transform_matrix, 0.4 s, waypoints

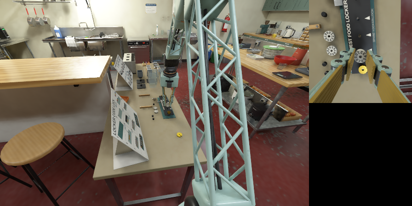R 695 -339 95, 1 -1 -100, -59 -81 0, 28. Base. Head -31 36. Camera 55 165 680, 69 -41 -59, -51 -86 0
matrix: 0.807 -0.590 0.007 0.695 -0.590 -0.807 -0.006 -0.339 0.009 0.001 -1.000 0.095; gripper: 0.028
base: 0.000 0.000 0.000
head: -0.538 0.629

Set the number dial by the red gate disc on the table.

matrix: 0.904 -0.427 0.000 0.743 -0.427 -0.904 -0.010 -0.228 0.004 0.010 -1.000 0.106; gripper: 0.000
